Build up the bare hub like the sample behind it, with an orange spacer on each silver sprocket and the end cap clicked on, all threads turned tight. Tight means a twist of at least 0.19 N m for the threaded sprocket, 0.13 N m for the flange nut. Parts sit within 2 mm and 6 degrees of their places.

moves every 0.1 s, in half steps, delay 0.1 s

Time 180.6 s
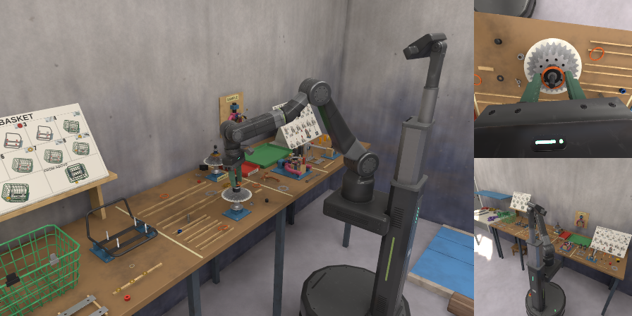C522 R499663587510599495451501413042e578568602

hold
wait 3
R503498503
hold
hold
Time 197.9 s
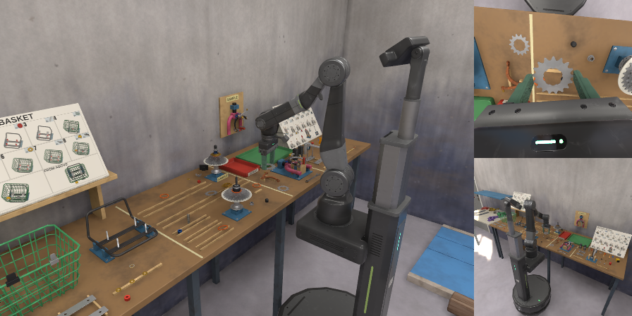C522 R536661630500600500448500415070e591545583

hold
R486492484
R468484465
R446476439500496500500
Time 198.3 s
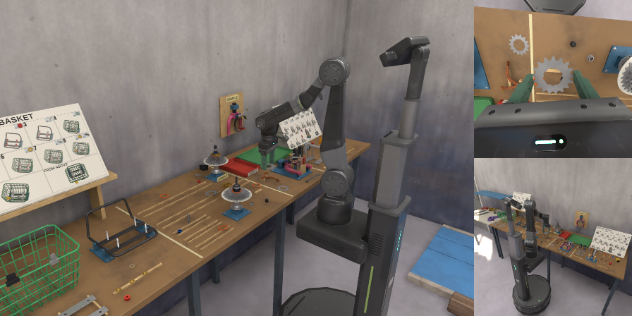C522 R534660627501600500448501415070e592545582

R429472419498494501500
R420472408498492501500
R418472406498492501500
R419474410498492501500
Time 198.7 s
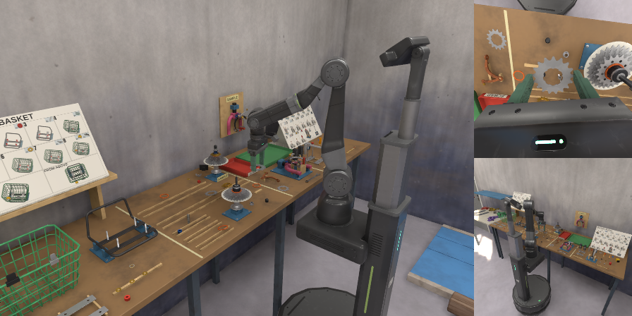C522 R518654610501600501452501412070e589545579

R425476414498494501500
R435482426498494501500
R448490438
R464504458
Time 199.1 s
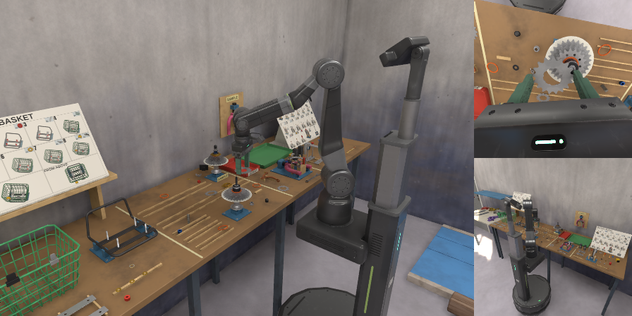C522 R503650592501600500456501410070e581546577

R478516474
R490532489
R497544497
R501548502
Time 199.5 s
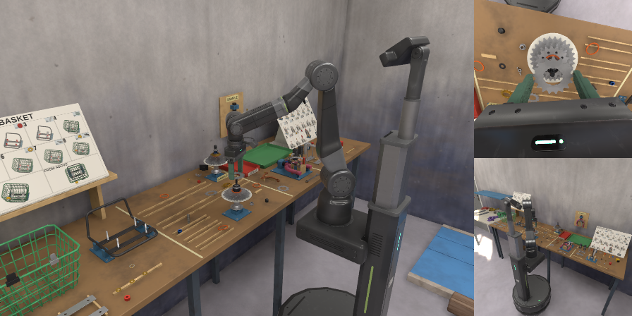C522 R498655587501600500456500410070e575548576

R503544501
R503526501
hold
hold
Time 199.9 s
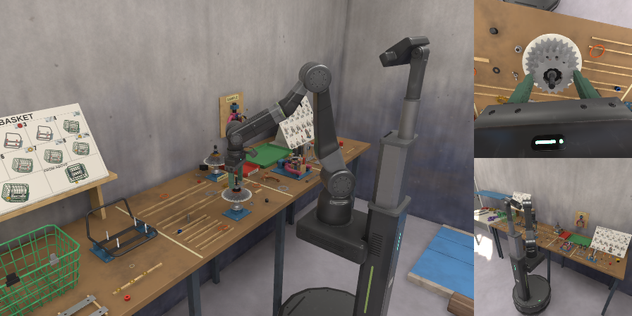C522 R498663587501600500456500410070e571549575

hold
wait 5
R504500501
R504504501498498501500
R503508501
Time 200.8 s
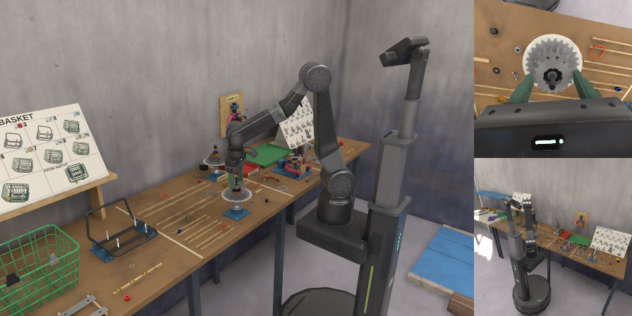C522 R499663587501600499457500410070e572549575

R503510501
R503510501
R503510501
R503510501
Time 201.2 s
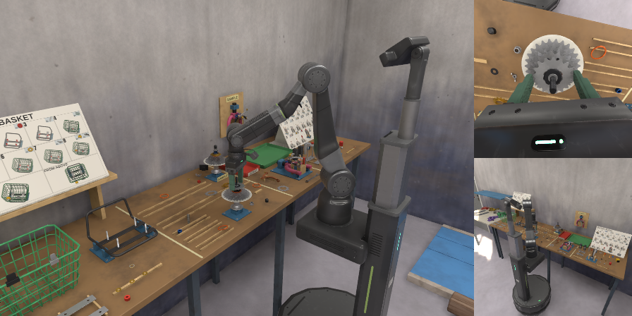C522 R499666587500600499457499410070e570549575

R502510499
R502510499
R502510499
R502510499
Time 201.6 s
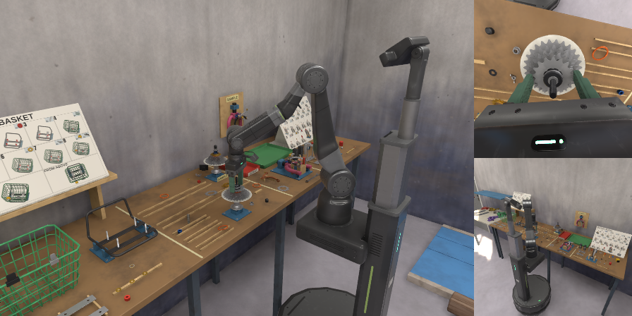C522 R499668587500600499457499410070e568550575

R502508499
R502506499
hold
hold
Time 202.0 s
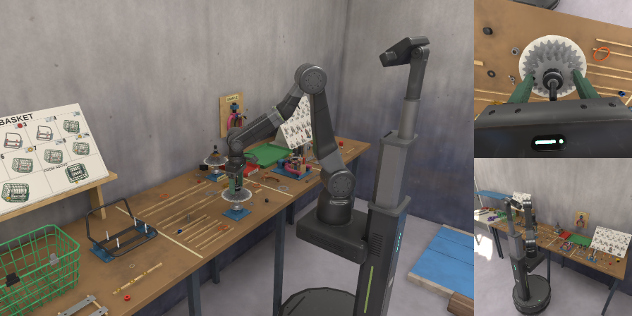C522 R499669587500600499457499410070e567550575

hold
R502500499500500500510
R502500499501500502509
hold
R502498499
hold
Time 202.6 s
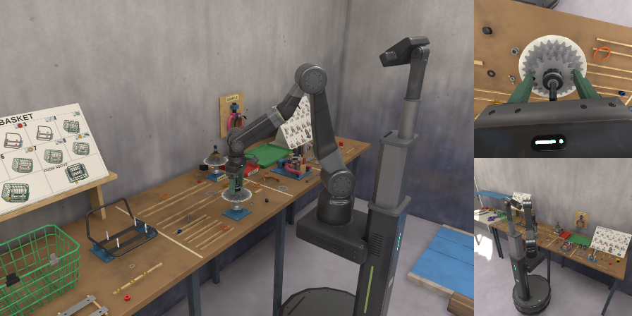C522 R499670587500600500457500410079e568550575

hold
R503484501
R503458501
R503434501
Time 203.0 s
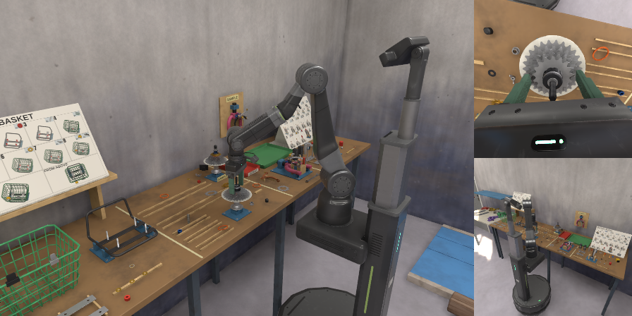C522 R499665587500600499457499410079e571549575

R503418501
R493414505
R477422513
R449446525500502500473
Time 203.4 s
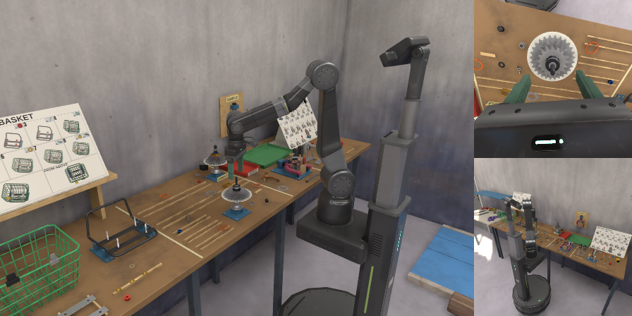C522 R497648588499600499457499410079e578547576

R417476540501506502500
R397504550503508501500
R392522554503508503500
R394532553504508505500
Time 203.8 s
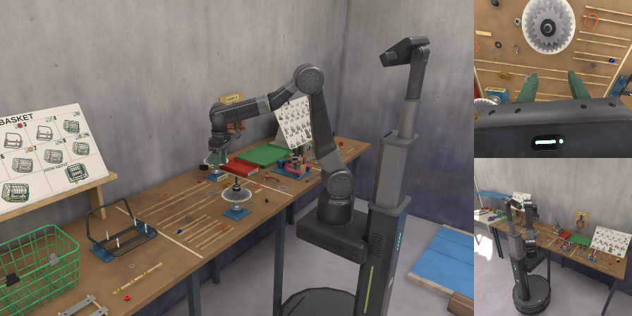C522 R476647598499600501453500412052e560553579

R396536552505510507500
R395540550505510507500
R395544550505510507500
R397548552505512507500
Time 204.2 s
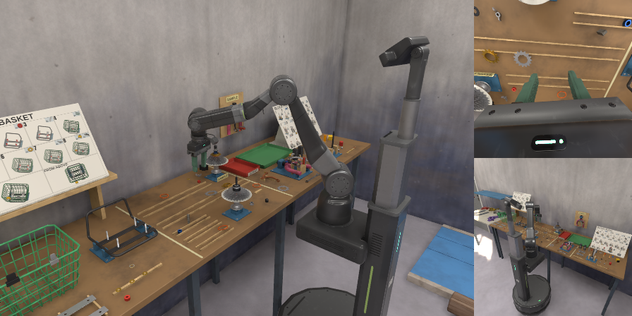C522 R452655609495600504446501416052e539565583

R399550549505512507500
R400552548505510507500
R402556548505510507500
R405562545503508508500
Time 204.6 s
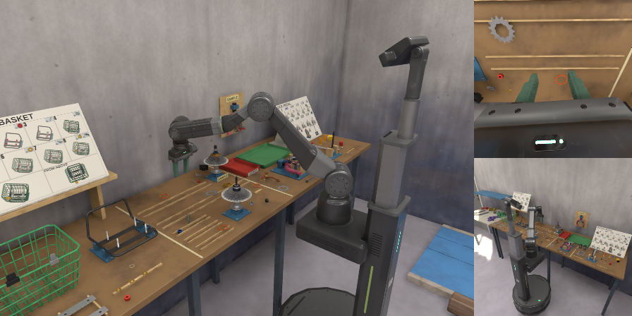C522 R430667620492599507439501421052e520584588

R411566542503508508500
R426568537502506506500
R444566527501504504500
R462560518501504504500
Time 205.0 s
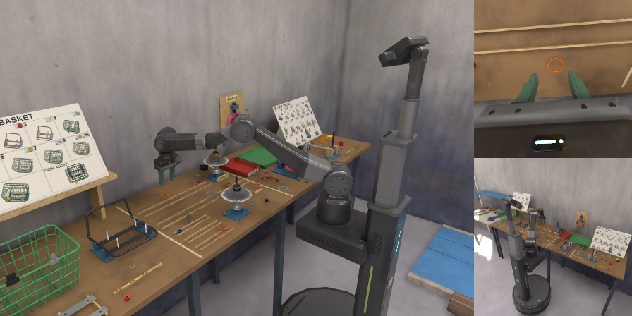C522 R413682628490599509436500424052e506607593

R480552509
R493536505
R499516503
hold
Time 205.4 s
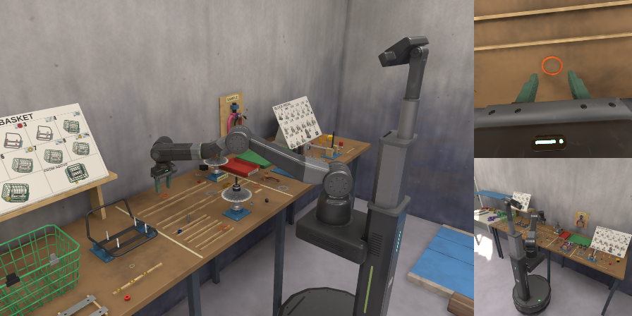C522 R410690629489599509435500424052e503614593

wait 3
R504498499
R504496499
R504496499
hold
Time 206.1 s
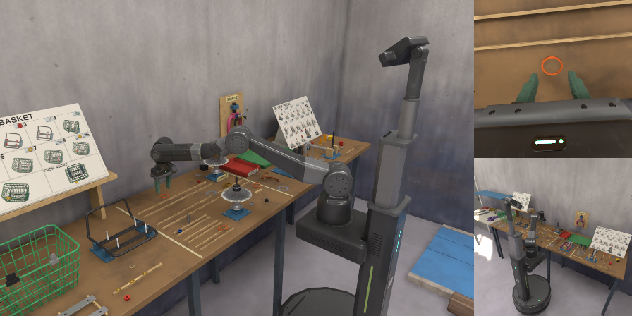C522 R410690629488599509435500424052e503614593

hold
hold
R503512501
R503528501
R503532501
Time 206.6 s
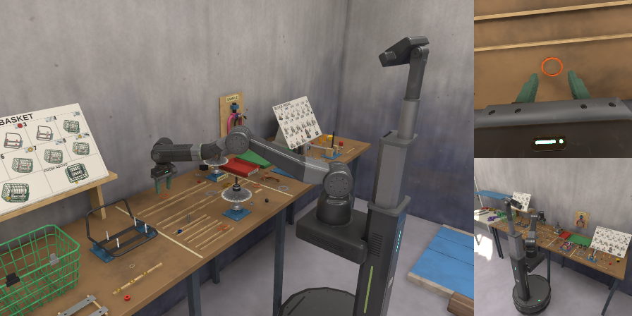C522 R410693629488599509435500424052e502615593

R504526501
R504516501
R503508501
R503504501
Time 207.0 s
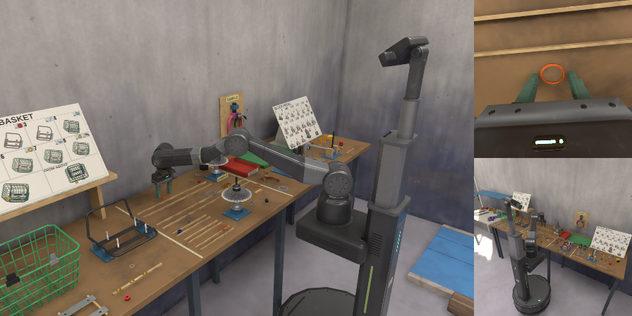C522 R410698629489599509435500424052e502617594

R502500499
R502498499500500500479
hold
hold
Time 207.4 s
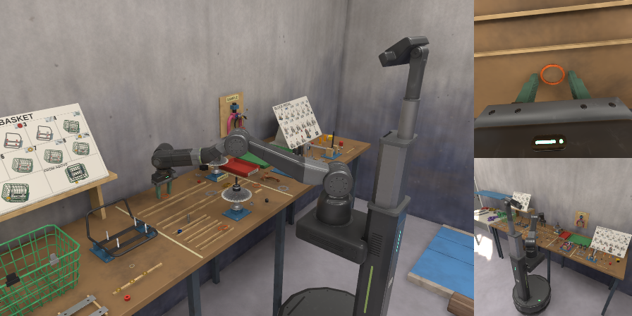C522 R410698629489599510435500424052e501617594

hold
hold
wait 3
R503492501
R504484501
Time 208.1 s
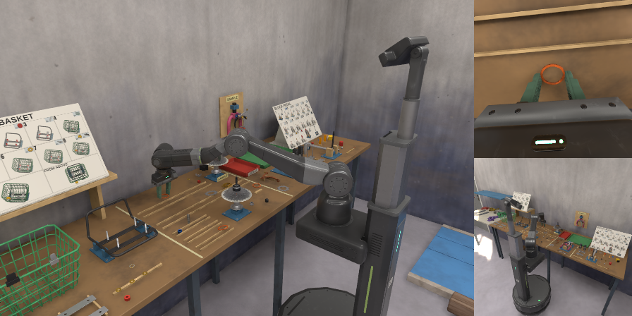C522 R410698629489599510435500424041e502617594

R508468497
R513452495
R526440489
R542432481
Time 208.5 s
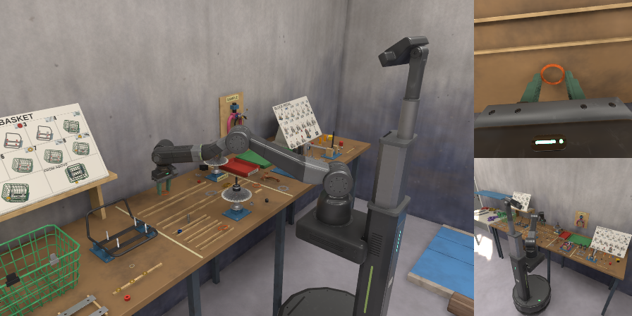C522 R412691629488599510435500424041e505609593

R562424471
R578422463
R590424459
R595430457
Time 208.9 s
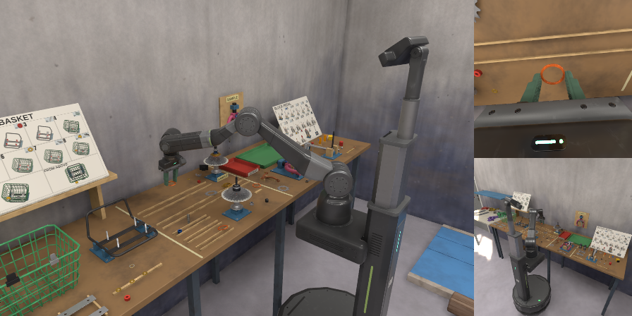C522 R426675622488599510435499424041e519585588

R596436455499502498500
R598438454
R600440453
R602442453
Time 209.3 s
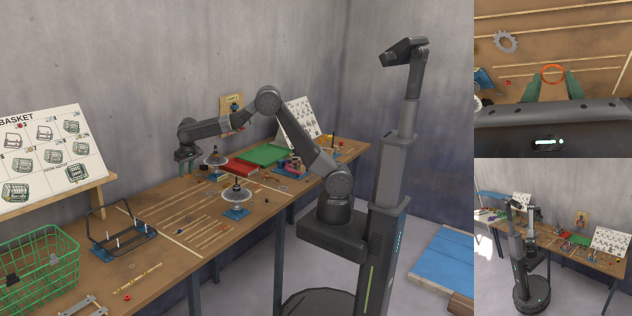C522 R447661612488599510434500425041e539565582

R603446450499502498500
R606450451
R606452451
R606456451
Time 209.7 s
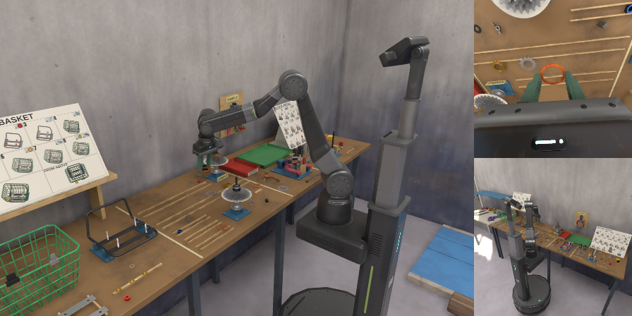C522 R469650602489599510434500425041e561552578

R603466450498502501500
R598478452
R584498461
R566518470499500498500
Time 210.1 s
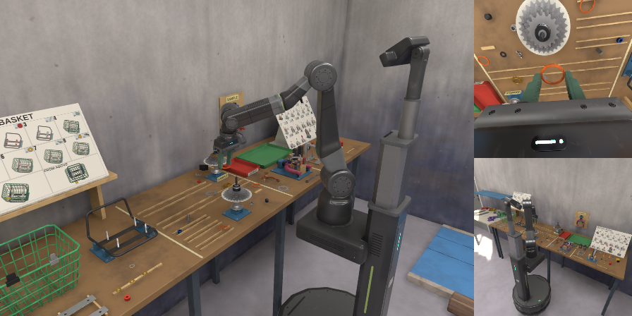C522 R491644591488599510433499426041e583546576

R538536482
R516546492
R504550499
R502550499
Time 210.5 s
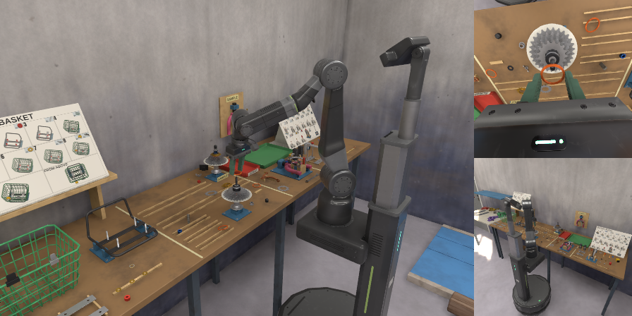C522 R498652588489599509433499426041e583546575

R501546502
R501540502
R501524502
R502508499
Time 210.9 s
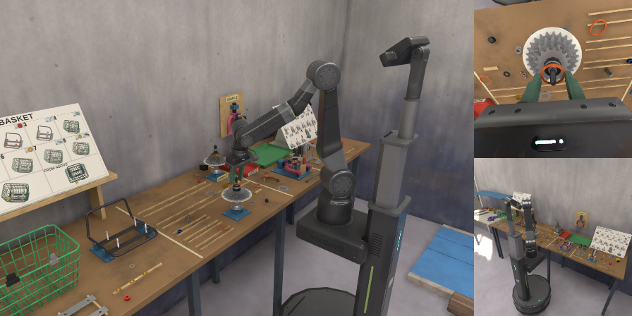C522 R498662588489599509433499426041e577547574

hold
hold
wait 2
R501500502
R499500503
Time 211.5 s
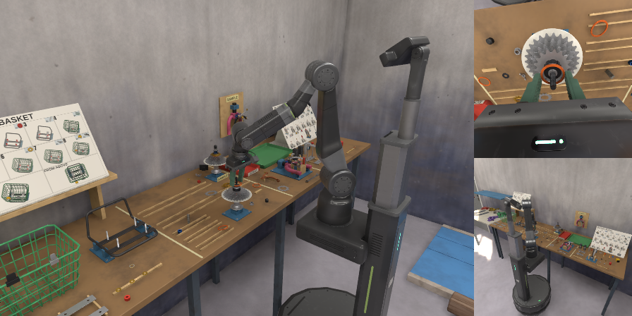C522 R498662588489599509433499426041e577547574

hold
hold
hold
R503502501
R503506501502500499500
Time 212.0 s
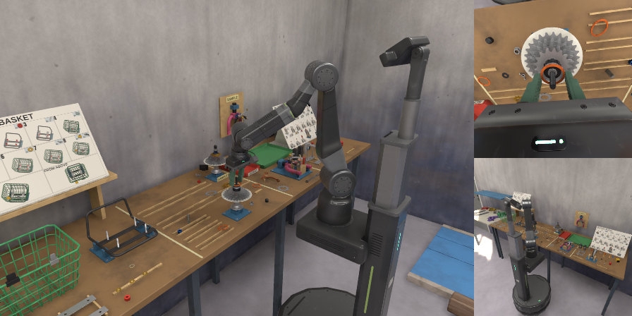C522 R498662588489599509433499426041e577547574

R503508501
R502508499
R502510499
R501510502
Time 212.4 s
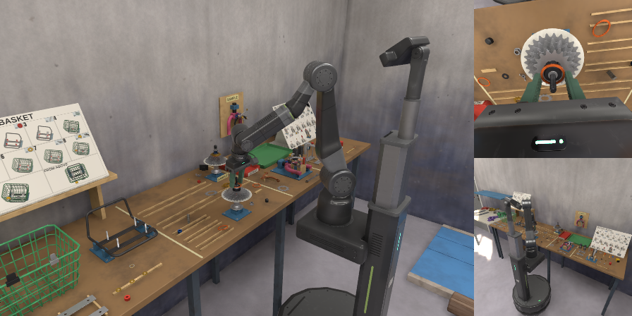C522 R498664588489599510433500426041e575548574

R501508502
R503508501
R502510499
R502510499
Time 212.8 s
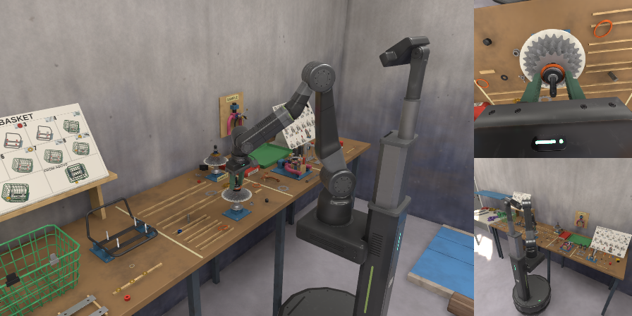C522 R498667588489599510433500426041e574548574

R503510501
R503510501
R502506499
R502502499
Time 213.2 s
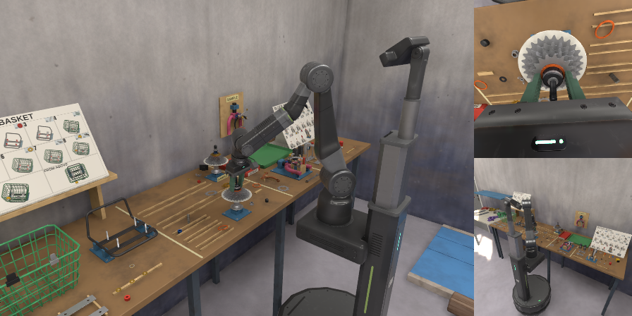C522 R498669588489599510433500426041e572548574

hold
hold
R503500501500500500510
R503500501500500500509
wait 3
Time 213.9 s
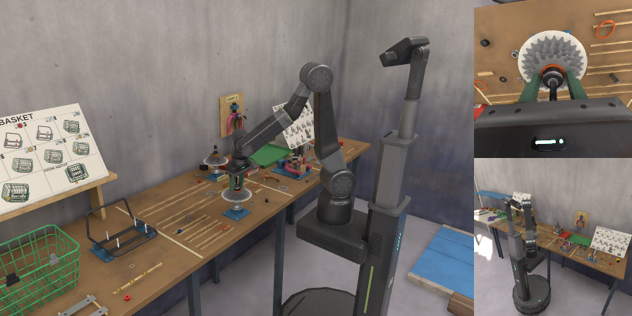C522 R498669588489599510433500426050e572549574

hold
R502484499
R502458499
R503436501
R503424501
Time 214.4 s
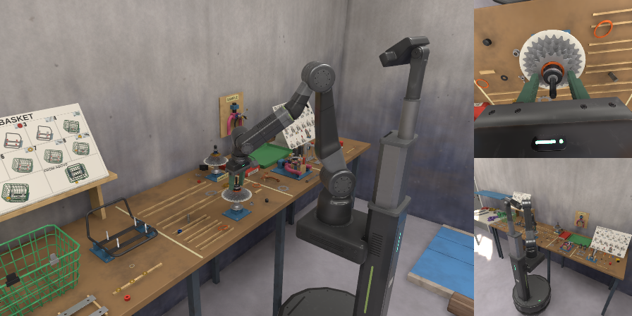C522 R498663588489599510433500426050e578547574

R498434505
R490462514498502501500
R478496533495510498524
R461526557490520495500
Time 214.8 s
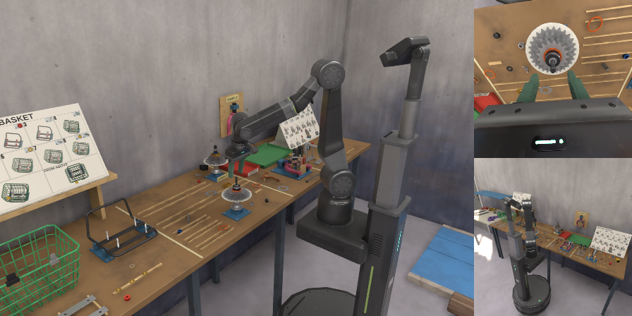C522 R497652590489599509432499427050e580546576

R448546574483530493500
R444558582480540490500
R443562584478548485500
R444562582477552483500
